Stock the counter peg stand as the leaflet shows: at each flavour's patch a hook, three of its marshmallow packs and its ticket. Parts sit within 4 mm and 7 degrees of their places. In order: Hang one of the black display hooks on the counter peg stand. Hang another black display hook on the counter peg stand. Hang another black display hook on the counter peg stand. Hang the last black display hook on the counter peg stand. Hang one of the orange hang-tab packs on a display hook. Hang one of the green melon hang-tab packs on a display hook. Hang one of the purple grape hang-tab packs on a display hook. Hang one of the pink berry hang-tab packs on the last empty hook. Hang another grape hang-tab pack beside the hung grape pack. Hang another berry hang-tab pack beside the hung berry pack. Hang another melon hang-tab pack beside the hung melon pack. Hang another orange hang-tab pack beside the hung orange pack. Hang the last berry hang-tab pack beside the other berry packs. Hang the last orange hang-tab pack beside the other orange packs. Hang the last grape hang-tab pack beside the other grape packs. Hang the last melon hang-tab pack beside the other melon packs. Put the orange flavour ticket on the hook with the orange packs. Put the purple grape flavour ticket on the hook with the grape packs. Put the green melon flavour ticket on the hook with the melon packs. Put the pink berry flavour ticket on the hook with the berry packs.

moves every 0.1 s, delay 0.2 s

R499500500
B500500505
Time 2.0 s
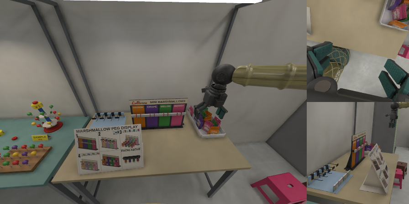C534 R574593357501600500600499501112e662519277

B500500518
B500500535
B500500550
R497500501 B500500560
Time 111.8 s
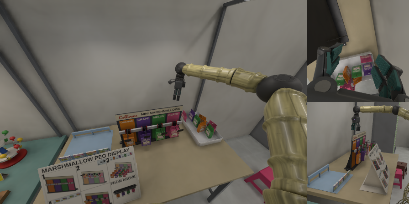C534 R552613440500600499525501597079e622547341

R532542511501484499500e510525500
R532542510501484499500e510526499
R531543509501484500500e509524499
R528542508501487500500e507521499
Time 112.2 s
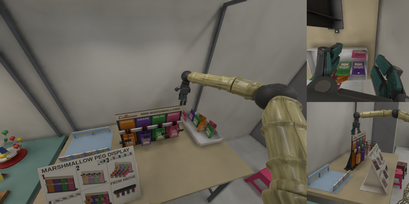C534 R567630446500600499500501600079e625558341

R525541506501491499500e505521500
R519534505501495499500e503519501
R511524503500498500500
R505513501
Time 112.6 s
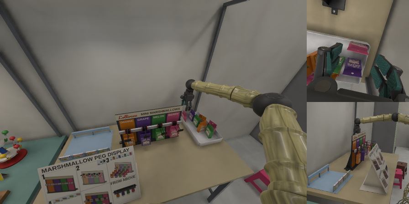C534 R579649449500600500483500599079e627567341

hold
hold
R499499500
hold
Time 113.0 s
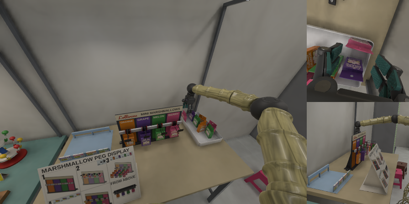C534 R581654450500600500482500598079e627569341

R499504500
R498510499
R498516499
R498519499
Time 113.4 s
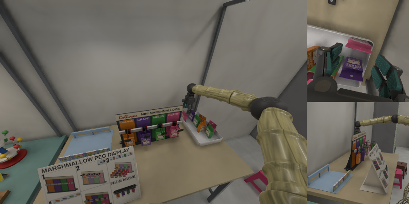C534 R581655450500600500482500598079e627570342

R499517500
R500514500e500509500
R500509500501500500488e501507500
Re501504500
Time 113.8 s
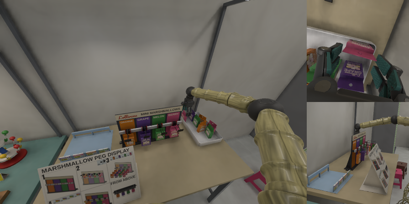C534 R581663450500600499482500598079e626573342

hold
hold
R499493499
R499483499
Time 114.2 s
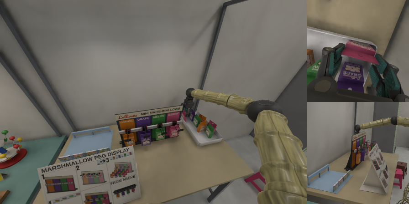C534 R581664450500600500482500598069e626574342

R499472499
R499464499e503484497
R499464499e503486497
R499474497e503489497
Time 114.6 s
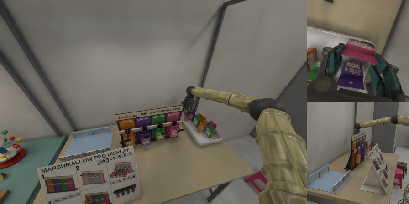C534 R581656449500600500482500598068e628568341

R498481487499503500500e509488492
R497482473499508500500e520486483
R496483460500514500500e528487477
R495486452500519500500e531486472
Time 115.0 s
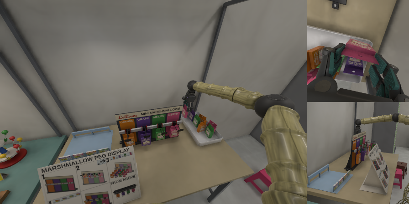C534 R580645445500600500485500599069e633563336

R494490449499523500500e530488471
R494493447499525501500e529491471
R494494447499524501500e527492471
R494494446499524500500e525492471
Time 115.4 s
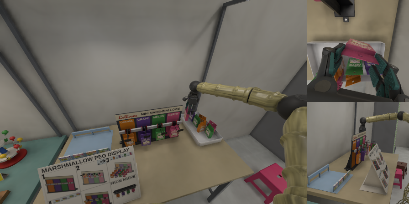C534 R578640425500600501515499599069e646558324

R493494447499524500500e522495473
R492493448499525501500e521496473
R492493448498525501500e519496474
R491493448498524500500e517497476
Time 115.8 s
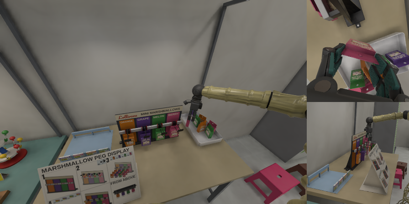C534 R576637402500600501550499587069e657555311

R489493448499524500500e516498476
R488493449499524500500e515498477
R486492449499524501500e512499480
R481492451499524501500e507496486
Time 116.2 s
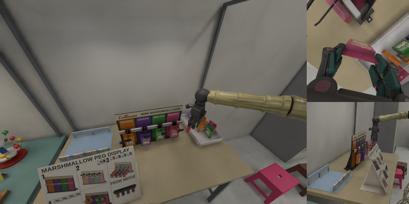C534 R572634380500600501578499563069e664554301

R473492459499523500500e500494498
R465492471498520500500
R461495484498514500500
R463500494499507500500
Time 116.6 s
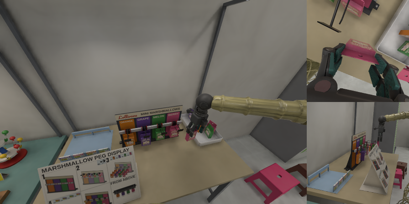C534 R563630361500600501594499533069e664551300

R470505499e483495524
R481509501
R490508501
R496504500
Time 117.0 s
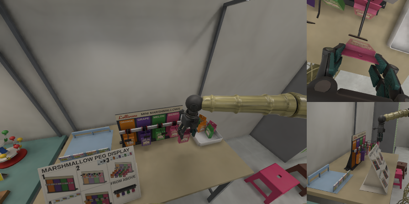C534 R549631358501600500597499524069e656548309

hold
hold
hold
R499509503
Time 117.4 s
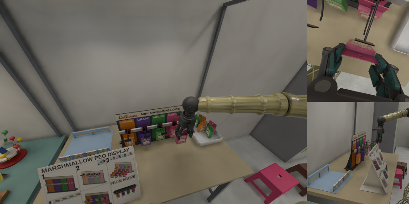C534 R548633358500600500597500524069e656548310

R499518505
R499522507500499500500
R498522508e496511509
R498520508501500500500
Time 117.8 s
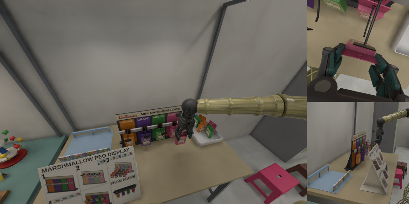C534 R547639360500600500597500524069e654550313

R498515509
R497510510
R496507511
R497505512
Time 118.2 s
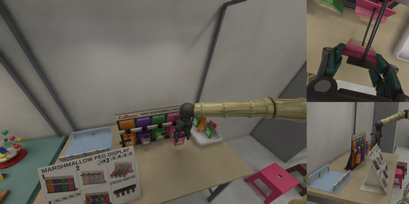C534 R546646364500600500597500524069e652553316

R497504511
R497503511e494504507
R497502513e494504507
R495501518e492501509
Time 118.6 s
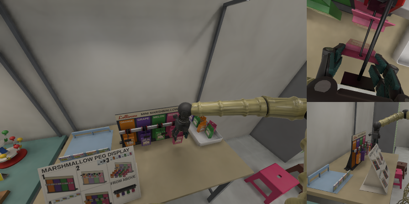C534 R545648369500600501597500524069e649554320

R494500522e489500511
R495501517
R497501511
R499500505
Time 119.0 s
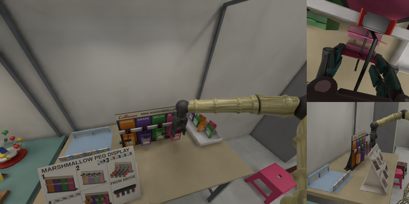C534 R543649377500600500597500524069e646554324

hold
hold
hold
R500500500500500500513
hold
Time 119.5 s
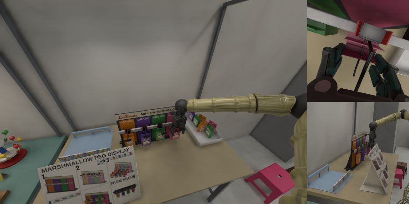C534 R543649378500600501597500524069e645554324

hold
hold
R499495499
R500487497
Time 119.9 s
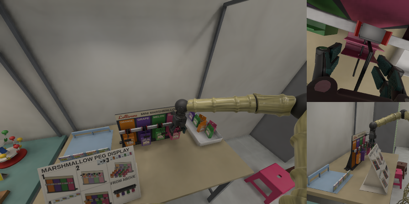C534 R543649378500600501597500524082e645554324

R500479497
R501475498e503492494
R504469502500501500500e505491492
R509461506500503500500e506486489
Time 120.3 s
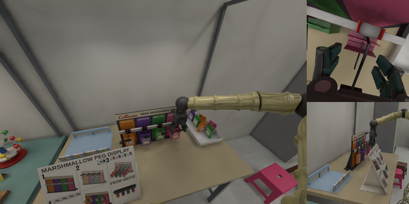C534 R543641377500600501597500524082e646550322

R518461511500509500500e510488485
R530472514499519500500
R541487515499526500500
R548500515500529500500e520504477
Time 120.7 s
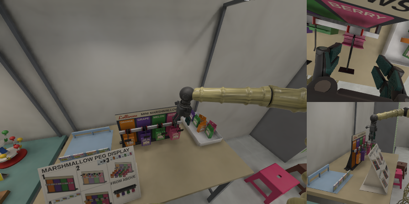C534 R552627382500600501600500509082e651546316

R550510513500530500497e521512478
R549515512500530500500e519512479
R548518512500530499500e516512482
R547518512500530499500e514513484
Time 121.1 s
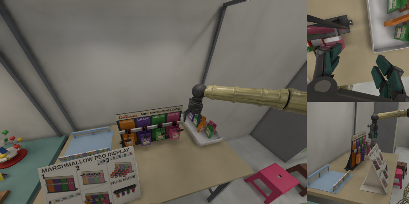C534 R573630388500600500594500465079e659550306

R548518513500530500500e513512484
R548519513500530500500e511511486
R547520513500529500500e509511489
R546521513500530499500e508510490
